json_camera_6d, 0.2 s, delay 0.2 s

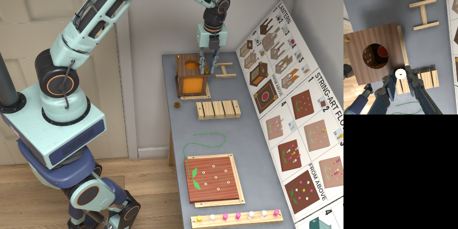R 134 -177 1376, -3 66 75, 99 -9 12, 23. Base. Camera 1061, 3 -66 -75
{"arm": {"position": [0.134, -0.177, 1.376], "rotation": [-0.144, -0.751, 0.645, 0.989, -0.087, 0.119], "gripper": 0.023}, "base": [0.000, 0.000, 0.000]}

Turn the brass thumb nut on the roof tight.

{"arm": {"position": [0.134, -0.178, 1.376], "rotation": [0.488, -0.644, 0.588, 0.872, 0.388, -0.299], "gripper": 0.000}, "base": [0.000, 0.000, 0.000]}
